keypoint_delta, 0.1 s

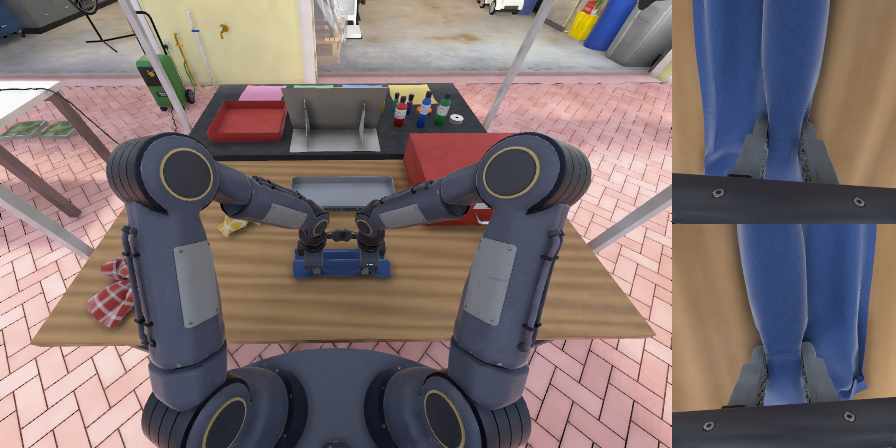R 87 667 367, -1 100 -1, 0 1 100, 27. L -58 666 366, 1 100 0, 0 0 -100, 25. Base. Head 0 52. Camera 693, 0 78 62, 100 0 0

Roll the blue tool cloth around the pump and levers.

R496500499501499507500499492 L497501500499499507499499491 B500496500
